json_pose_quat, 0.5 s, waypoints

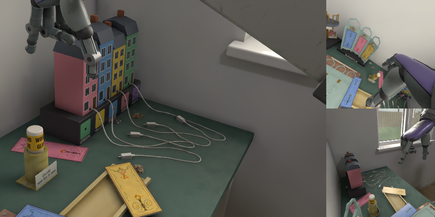R 743 -2 346, 0 0 -100, 100 0 0, 65, tips 15 -10 122, 16 103 119, 6 37 90, -9 33 85, -20 35 78. Base. Camera 379 382 551, 40 -79 -46, -86 -50 11
{"arm": {"position": [0.743, -0.002, 0.346], "rotation": [0.000, -0.707, -0.707, 0.001], "gripper": 0.065, "thumb": [0.015, -0.010, 0.122], "index": [0.016, 0.103, 0.119], "middle": [0.006, 0.037, 0.090], "ring": [-0.009, 0.033, 0.085], "little": [-0.020, 0.035, 0.078]}, "base": [0.000, 0.000, 0.000]}

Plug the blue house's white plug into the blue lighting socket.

{"arm": {"position": [0.740, -0.027, 0.330], "rotation": [0.008, -0.730, -0.683, -0.021], "gripper": 0.052, "thumb": [0.015, 0.001, 0.122], "index": [0.015, 0.094, 0.122], "middle": [0.006, 0.037, 0.087], "ring": [-0.009, 0.031, 0.078], "little": [-0.018, 0.033, 0.072]}}
